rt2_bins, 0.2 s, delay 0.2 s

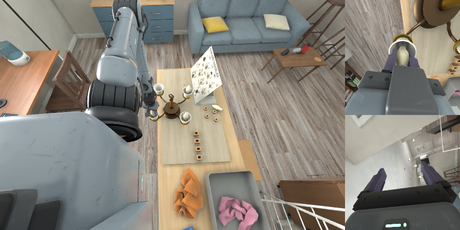R 579 -395 1560, 98 -5 18, 18 24 -95, 94. L 64 502 989, 0 0 -100, 93 -37 0, 34. Base. Head 85 63. Camera 165 62 1802, 4 44 -89, 100 -9 0

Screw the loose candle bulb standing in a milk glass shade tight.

0 128 128 128 128 128 128 0 128 128 128 129 128 42 174 128 128 128 128 128
